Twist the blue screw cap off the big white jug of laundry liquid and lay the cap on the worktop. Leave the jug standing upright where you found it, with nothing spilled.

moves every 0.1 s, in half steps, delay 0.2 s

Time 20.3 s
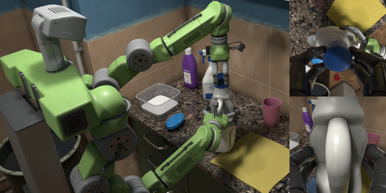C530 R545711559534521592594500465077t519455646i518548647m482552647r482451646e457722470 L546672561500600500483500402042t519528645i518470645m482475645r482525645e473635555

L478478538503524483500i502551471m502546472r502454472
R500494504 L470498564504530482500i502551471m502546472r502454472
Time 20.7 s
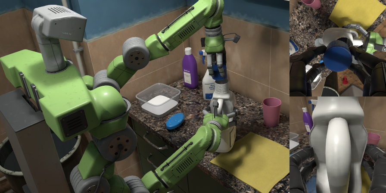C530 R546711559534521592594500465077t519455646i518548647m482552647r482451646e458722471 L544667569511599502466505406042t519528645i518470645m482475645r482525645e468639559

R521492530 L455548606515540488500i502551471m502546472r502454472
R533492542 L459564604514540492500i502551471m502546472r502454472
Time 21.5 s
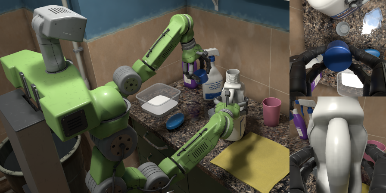C530 R562711579534521592594500465077t519455646i518548647m482552647r482451646e476717483 L529696610522597510421524444042t519528645i518470645m482475645r482525645e454673576

R532490577 L477610556502532515500i502551471m502546472r502454472
R527492578 L480612547498526518500i502551471m502546472r502454472
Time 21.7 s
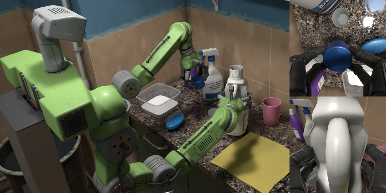C530 R566711588533521592594500466077t519455646i518548647m482552647r482451646e482714488 L527708618518598509413521456042t519528645i518470645m482475645r482525645e453680579

R521490579 L484610537496520518500i502551471m502546472r502454472
R513490581 L488598523494514517500i502551471m502546472r502454472
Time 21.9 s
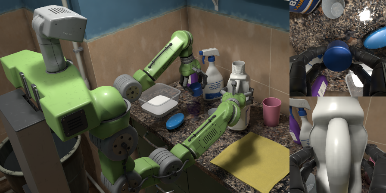C530 R570711597533522592594500466077t519455646i518548647m482552647r482451646e487711494 L525720623512599507407514465042t519528645i518470645m482475645r482525645e454685582

R509490581 L492582514491510518500i503551471m503546472r503454472
R504490578 L494562506493506512500i503551471m503546472r503454472
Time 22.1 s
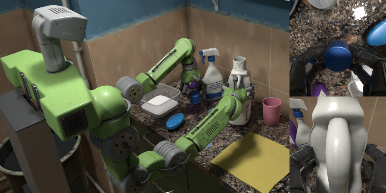C530 R572711606534522592594500466077t519455646i518548647m482552647r482451646e491708500 L524732626506600503405506470042t519528645i518470645m482475645r482525645e455688585

R498490572 L494546501i503551471m503546472r503454472
R494494560 L495532497i503551471m503546472r503454472
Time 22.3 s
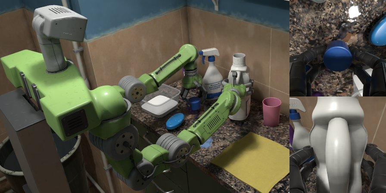C530 R573711617534522592594500466077t519455646i518548647m482552647r482451646e494705506 L523741628500600499404499473042t519528645i518470645m482475645r482525645e457688587

R495496546 L495522497i503551471m503546472r503454472
R495504530 L496510495i503551471m503546472r503454472
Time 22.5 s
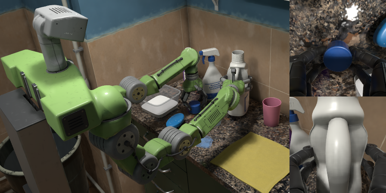C530 R573711622534522592594500466077t519455646i518548647m482552647r482451646e496702510 L523744628500600500404500473042t519528645i518470645m482475645r482525645e457690587

R496514514 L496506495i503551471m503546472r503454472
R497518505 L496506495i503551471m503547472r503454472
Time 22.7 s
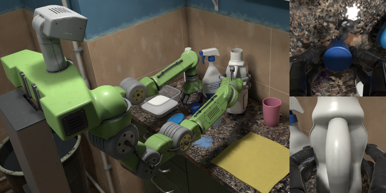C530 R573712626534521592594500465077t519455646i518548647m482552647r482451646e497700513 L523745628500600500404500473042t519528645i518470645m482475645r482524645e457690587

R498512499 Li503551471m503547472r503454472
R499506497 Li503551471m503547472r503454472
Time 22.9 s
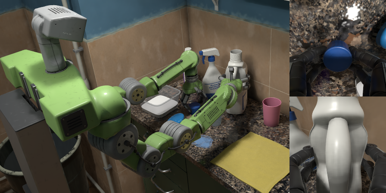C530 R573715627534521592594500465077t519455646i518548647m482552647r482451646e497701514 L523745628500600500404500473042t519528645i518470645m482475645r482524645e457690587

Re505508503 Li503551471m503547471r503454472e502500501
Li503551471m503547472r503454472
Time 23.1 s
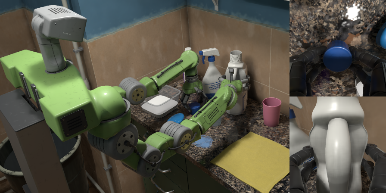C530 R573715627534520592594499465077t519455646i518548647m482552647r482451646e497702514 L523745628501600500404500473042t519528645i518470645m482475645r482524645e457690587

Li503551471m503547472r503454472
R499508497t499536492i501443481m501442483r501557483 Lt499469487i502548475m502543475r502457476
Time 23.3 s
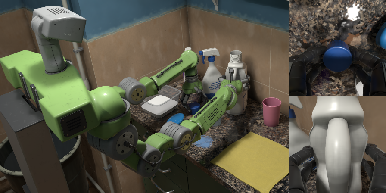C530 R573715627534520592594499465077t519455646i518548647m482552647r482451646e497703514 L523745628501600500404501473042t519528645i518470645m482475645r482524645e457690587

Rt500517499i500472497m500472498r500528498 Lt499485496i502524493m501522492r501478492
Rt500499500i500500501m500500501r500500501 L498504496t500501500i500500501m500500501r500500501
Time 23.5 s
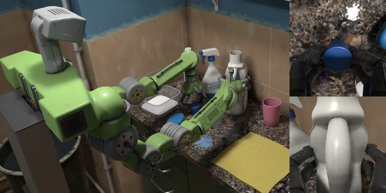C530 R573715627534520592594499465077t519455646i518548647m482552647r482451646e497703514 L523745628501600500404501473042t519528645i518470645m482475645r482525645e457690587

R498506496i500501500m500501500r500499500 Li500499500m500499500r500501500
R498506496t500499500i500502500m500502500r500499500 L498502496t500501500i500499500m500499500r500501500
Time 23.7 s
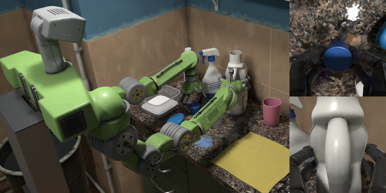C530 R573715627534520592594499465081t519452646i518549647m482553647r482449647e497703514 L523745628501600500404501473045t519530645i518469646m482473645r482526645e457690587

R498506496t500499500i500502500m500502500r500499500 Lt500501500i500499500m500499500r500501500
R497504493t500497500i500503500m500503500r500498500 L498500496t500503500i500498500m500497500r500503500
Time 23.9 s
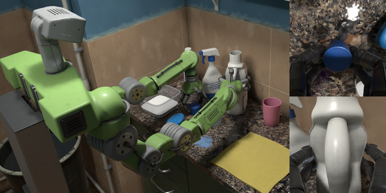C530 R573715627534520592594499465083t519452646i518550647m482554647r482448647e497703514 L523745628501600500404500473047t519531645i518468646m482472645r482527645e457690587

R494498487t500489500i500509500m500509500r500492500e502498501 L498494496t499511501i500490501m500487501r500514501e503504502
R491494480t499482500i500514500m500514500r500487500e493506489 L498486496t499520501i500482501m500478501r500523501
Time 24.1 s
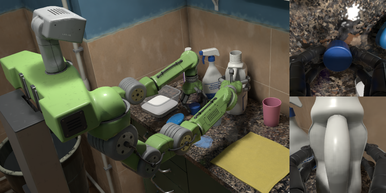C530 R573716626534521592594500465087t519450646i518552647m482556647r482447647e497703514 L523745628500600500404500473050t519533645i518466646m482471645r482529645e457690587

R484490464t499484500i500514500m500515500r500487500e484520476 L498474496t499516501i500485501
R477484446t500492500m500508500 L497464498t500508500i500492500m500489500r500511500
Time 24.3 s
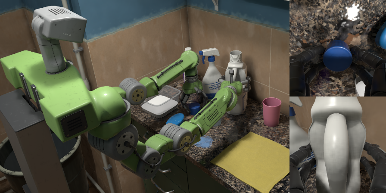C530 R572716625534521592594500465102t519441647i518559647m482563647r482441647e496704512 L523744628500600500404500473066t519542646i518459647m482462646r482538646e457691587

R473476427496500502500i500503499m500501499 L495450497503500495500m500497500r500503500
R471472411490500505500m500497499 L496440495509500489500t500499500
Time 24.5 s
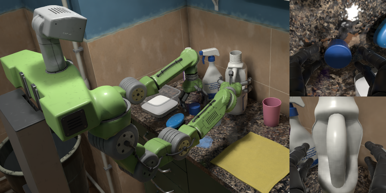C530 R570714619534521591594500465118t518432646i518567647m482571647r482433647e493707508 L523741628500600500404500472083t518550646i518451647m482451647r482549646e457688587

R473464403484498507500m500497499 L494430499514500481500
R479460402480498506500 L492424502518500476500
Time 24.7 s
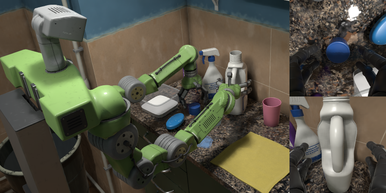C530 R567712610534525591594500465118t519433647i518567647m482569647r482433647e489709502 L523734628504600503404505473082t519549646i518451647m482451647r482549646e456688586

R486458416479498508500m500499500 L487426506520500472500
R497460432479500508500 L485434512520500472500e468534487
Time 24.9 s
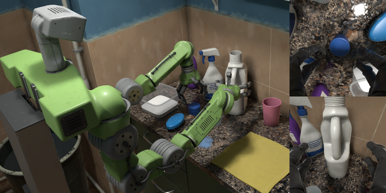C530 R565708600533532589594500465118t519433647i518567646m482567646r482433647e486708496 L523726628514599510405516473082t518549646i518451647m482451647r482549646e452690584

R503466453481500507500 L485450517519500474500
R505476470487500506500 L484464518516500477500
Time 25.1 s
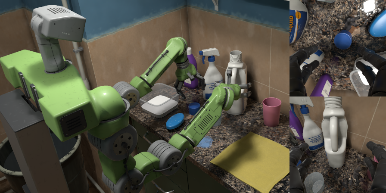C530 R564704592532539586594500465118t519433647i518567646m482567646r482433647e486705494 L521719629525595517407528475082t518549646i518451647m482451647r482549646e448694582

R502484485493500503500 L485474517513500482500
R498494492 L486484510508500486500
